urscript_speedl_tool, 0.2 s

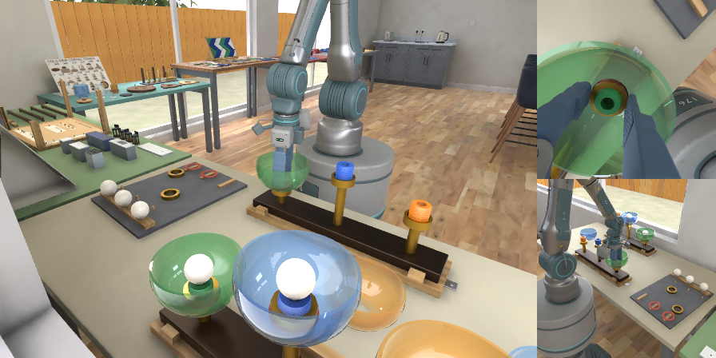R 48 370 782, 1 100 5, 28 -5 96, 54. Base. Camera 484, 0 44 90, 100 -1 0

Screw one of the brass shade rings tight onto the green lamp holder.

speedl(in_tool([-0.033, -0.006, 0.004, 0.00, -0.06, 1.15]), a=5)
rq_move(127)
set_base([0.000, 0.000, 0.00])
